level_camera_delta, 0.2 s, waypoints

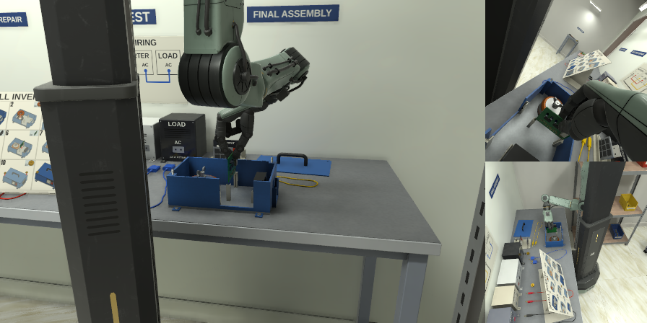R -27 262 905, -9 100 2, -99 -9 13, 0, tips 20 48 148, 30 64 149, 8 63 150, -14 51 67. Base. Camera 381, 0 30 95, 100 0 0

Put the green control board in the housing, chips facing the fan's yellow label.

R500505500500499500500t501517494i499493497m499490495r500500500
